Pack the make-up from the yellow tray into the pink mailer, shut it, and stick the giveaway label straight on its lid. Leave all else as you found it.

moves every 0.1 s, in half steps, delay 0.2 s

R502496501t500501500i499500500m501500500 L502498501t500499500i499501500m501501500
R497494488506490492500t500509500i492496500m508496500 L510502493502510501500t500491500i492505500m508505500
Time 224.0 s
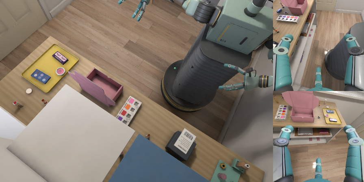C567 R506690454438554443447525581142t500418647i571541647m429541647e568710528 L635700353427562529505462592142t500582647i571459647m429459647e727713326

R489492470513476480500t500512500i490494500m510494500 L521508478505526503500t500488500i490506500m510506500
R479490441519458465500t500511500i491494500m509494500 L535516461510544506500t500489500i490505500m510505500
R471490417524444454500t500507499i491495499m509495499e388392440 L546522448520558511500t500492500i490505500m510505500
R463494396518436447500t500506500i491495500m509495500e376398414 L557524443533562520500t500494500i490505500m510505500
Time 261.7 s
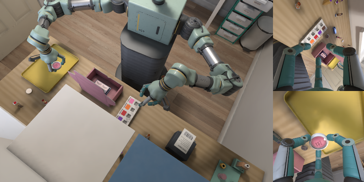C567 R398733386500600500506500600050t500468646i529517646m471517646e399689455 L525699321453587483445457429050t500533647i528483647m472484647e619671336

R623476524500530500500
R635478521500534500500
R636480512500536500500
R633486486499536498500
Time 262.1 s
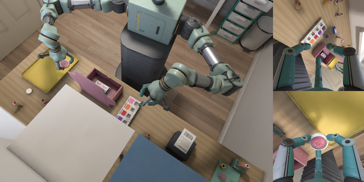C567 R415730389499600500521500598050t500468646i529517646m471517646e399686456 L525699321453587483445457429050t500533647i528483647m472484647e619671336

R627490458499536498500
R621496435499536498500
R617500422502536499500
R616502416500532500500
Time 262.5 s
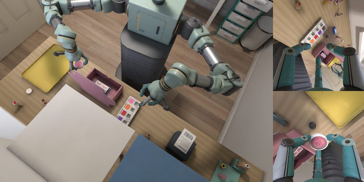C567 R436729384500600500540501592050t500468646i529517646m471517646e401682444 L525699321453587483445457429050t500533647i528483647m472484647e619671336

R615502414500526500500
R612504417
R603512423499510498500
R581534442
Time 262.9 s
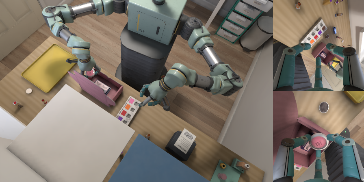C567 R453730370499600500553500585050t500468646i529517646m471517646e408680423 L525699321453587483445457429050t500533647i528483647m472484647e619671336

R553556460
R528570482
R510572493498500501500
R502556501
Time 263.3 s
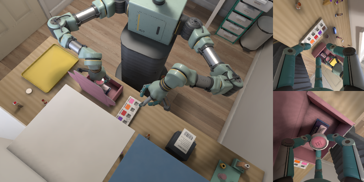C567 R464735362500600501555499583050t500468646i529517646m471517646e415682413 L526699321453587483445457429050t500533647i528483647m472484647e619671336

R501540502t500508498i490494497m511495497
R501520502t500503499i497498499m504498499e502532501
Rt500499500i501500500m499500500e502518499
Rt500498500i501501500m498501500
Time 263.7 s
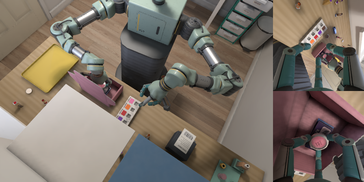C567 R465745361500600500555500584051t500468646i530517647m470517646e416691412 L525699321453587483445457429050t500533647i528483647m472484647e619671336

Rt500497500i502501500m498501500
Rt500498500i501501500
R499494502
R499482502t500499500
R501462502t500499500
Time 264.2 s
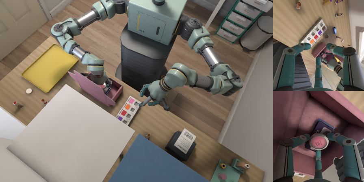C567 R465746361500600500555500584057t500464646i532518647m468518646e416692412 L525699321453587483445457429050t500533647i528483647m472484647e619671336

R501438502t500499500
R501420502
R501416502
R501426502
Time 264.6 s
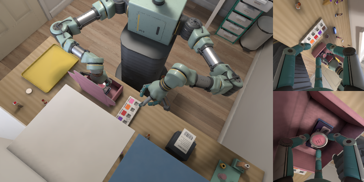C567 R465741361500600500555500583057t500464646i532518647m468518646e416688412 L525699321453587483445457429050t500533647i528483647m472484647e619671336

R501450504
hold
hold
R501496502
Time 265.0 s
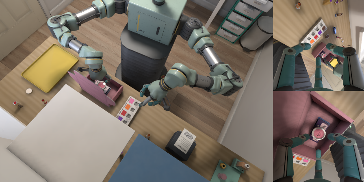C567 R465729361500600500555500584057t500463646i532518647m468518646e416678411 L525699321453587483445457429050t500533647i528483647m472484647e619671336

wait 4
R499498502
R497498503
hold
hold
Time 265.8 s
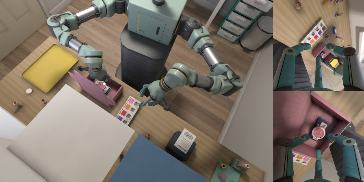C567 R465728361500600500555500584057t500463646i532518647m468518646e416678411 L525699321453587483445457429050t500533647i528483647m472484647e619671336

hold
hold
B496499496
B484496486
B467492472
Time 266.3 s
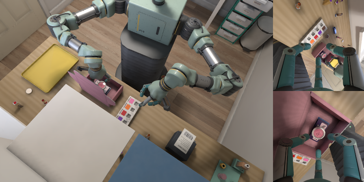C567 R464729362500600500555500583057t500463646i532518647m468518646e416678412 L525699321453587484445457429050t500533647i528483647m472484647e619671336

B453489460
B447488454
R501494510 B450489456
B461491466
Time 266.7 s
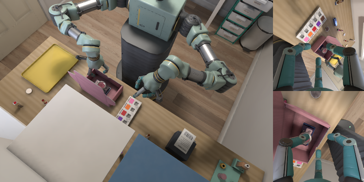C567 R460729382500600500562500579057t500463646i532518647m468518646e415677431 L517699336452587488439457433050t500533647i528483647m472484647e614671342

B478495480
hold
hold
hold
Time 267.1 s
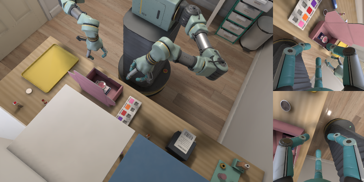C567 R457728404500600499568501573058t500463646i532518647m468518646e417678460 L510698354451587491434456439050t500533647i528483647m472484647e605672352

hold
hold
hold
hold
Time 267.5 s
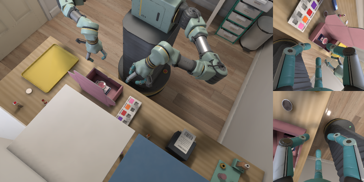C567 R457729402500600500568500573058t500463646i532518647m468518646e417678460 L510699352451587492434457439050t500533647i528483647m472484647e605671352

hold
hold
hold
hold
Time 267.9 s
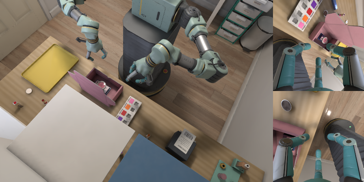C567 R457729403500600500568500573058t500463646i532518647m468518646e417678460 L510699353451587491434457439050t500533647i528483647m472484647e605671352

R498494501498498501500i499500500 L498498499500502500500
R483484484493490498500t500501500i498499500m502499500 L485502475502508499500
R463468465486478494500t500505499i494496498m506497498 L466506445506516498500
R442452441478464489500t500501500i499499500m501500500 L447510413510526497500
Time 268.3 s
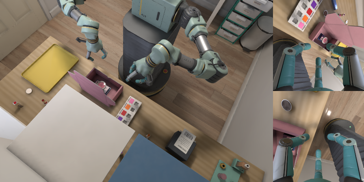C567 R456728402500600499567501574057t500463646i531518647m468518646e417678460 L510699352451587492433457439050t500533647i528483647m472484647e605671352

R426440429473456487500t500504499i494497499m505497499 L432512392512532499500
R423438426473454485500t500501501i500500501m500500501 L430514391512534499500
R426440429473456487500t500503499i496498499m504498499 L434514396512532499500
R434444433474458489500t500500501i502501501m499501501 L439512409510528499500
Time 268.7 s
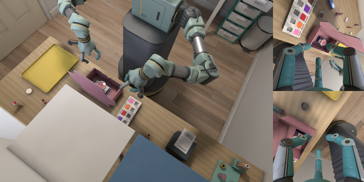C567 R448721393506599489553506585048t500467646i527516646m472516646e416680461 L502700339452588503425461446050t500533647i528483647m472484647e596674351

R437446439475460491500 L445510424508524498500
R439446438475460491500t500499501m498501501 L449508437506520498500
R438448434474460489500 L461506459504514499500
R436448427473456487500 L477502477502508499500
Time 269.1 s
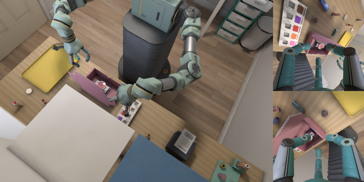C567 R437712382517596478533515593049t500467647i528516647m472517646e417683459 L492703325454587517417465457050t500533647i528483647m472484647e577675351

R439456422473456487500
R449470423474460489500
R465486433479466491500
R481496455486478496500
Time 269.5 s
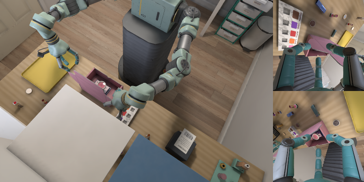C567 R425704368532590470510528595049t500467647i528516647m471517647e424681447 L487704320456587520415466460050t500533647i528483647m472484647e564673354

hold
hold
hold
hold
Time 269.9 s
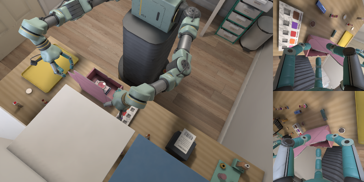C567 R423704362537587469501533594049t500467647i528516647m471517647e430678440 L487704320456587520415466460050t500533647i528483647m472484647e564673354

hold
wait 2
R506496507 L504498505
hold
hold
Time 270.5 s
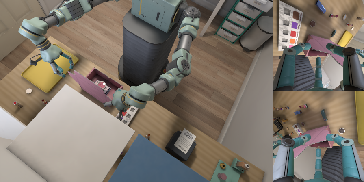C567 R423704362537587468501534594049t500467647i528516647m471517647e430678440 L487704320456587520415466460050t500533647i528483647m472484647e564673354

hold
R503498503
hold
L502498506
R513502496 L491502511
R528510488 L476510519
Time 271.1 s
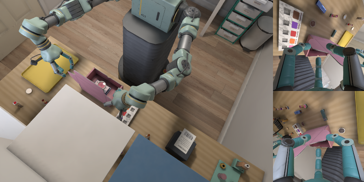C567 R423704362537587468501534594049t500467647i528516647m471517647e430678441 L488704321456587520415466460050t500533647i528483647m472484647e564673354

R544520477 L460520528
R552528471500502500500 L447528534
R550528470501508498500 L449528533504494499500
R539524477505518495500 L459524526508486498500
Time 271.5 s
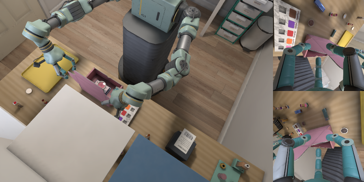C567 R427706360537587468501534594049t500467647i528516647m471517647e430680440 L483706323456587520415466460050t500533647i528483647m472484647e563674355

R523516485510528491500 L475516515513474494500
R511510495515536487500 L491510507519464493500
R502504501517542485500 L501504502520458490500
R498502507518544484500 L508504500522456490500
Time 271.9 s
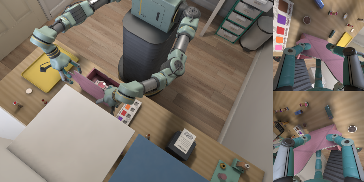C567 R433711355536587468514529595049t500467647i528516647m471517647e433683437 L477710326456587521419471449050t500533647i528483647m472484647e557677356

R497504511518544484500 L511502501522456490500e504490501
R497504513518544484500 L512502505523456492500e512492497
R500502515518542484500 L514502506523456492500m500500499e515498496
R502502516518542484500m501499500 L515502508522456490500i500499499m500501499e512502497
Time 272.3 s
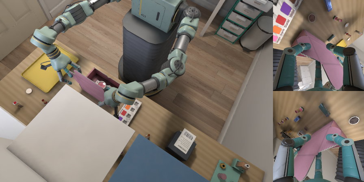C567 R432711356536587468536519591050t500467647i529516647m471517647e432683438 L477711326456587521431481431050t500533647i529484647m471483647e558676356

R504502515517542485500m502498500 L513502511522458490500e510502497
R506502515517542485500i500502500 L511502511520458490500
R513500515515538487500i500503500m503496499 L509500516519462493500i501497500m501503499
R518500514514532490500i500504500 L504500522515470494500i501496501m501504500
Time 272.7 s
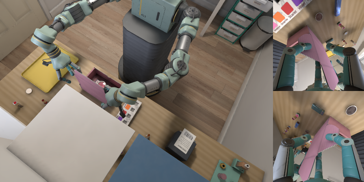C567 R432712358536587468560505580051t500467647i529514647m470519647e429684441 L479712327456587521451496413050t500533647i528486646m471481647e563676354

R528498511509518493500m503495499 L498498530m501504500
R538498508501506498500i499505500 L492498538502496499500i501495501
R543498505496492501500m500496500 L487498541496508501500m499503500
R549496503493486504500i497505500 L483498544493514504500
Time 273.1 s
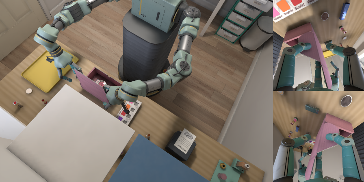C567 R435712359536588468570498572049t500467647i531515647m474516646e427685444 L480712330456587520462502407050t500533647i530485646m473484646e566676353

R544496502491482507500m498498501 L482496540491518505500i497496500
R540496501490482507500i494504500m498500501 L486496537489518505500i494496500
R533498507486484510500i493502499m499502500 L493500533486516508500m499499500
R531502514480488512500i493501499 L501504535480512512500i492499499m500498500
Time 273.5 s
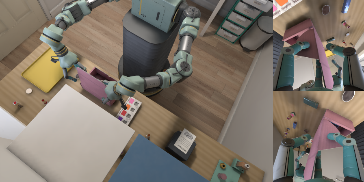C567 R441712360535588468564503577051t500467647i532519647m472514647e427687444 L477712336456588520455497411053t500533647i534481647m472486646e566676353

R527508524474492518500i493500499m499502500 L512510534474506518500i492500499
R527512530468496519500i493499499 L517514537469504521500i492501498
R526516534465498522500i493499499 L521516538465502524500i493501499
R526518534462500521500 L519520538465502524500i494501499
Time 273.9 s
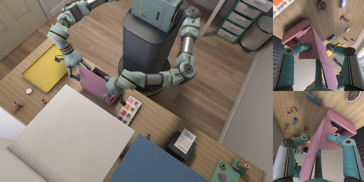C567 R445714362530586459559517579050t500467647i529518646m471516647e423693450 L478714341450586511452483414051t500533647i529481647m472484646e574680351

R526522532463500523500 L518522536465500524500i496501499e563536495
R523524531463498523500i497500500 L518524534465500524500i497501500e558540498
R521526530463498523500 L519526532463500525500
R520526528463498523500i499500500 L518526528463502525500i499500500
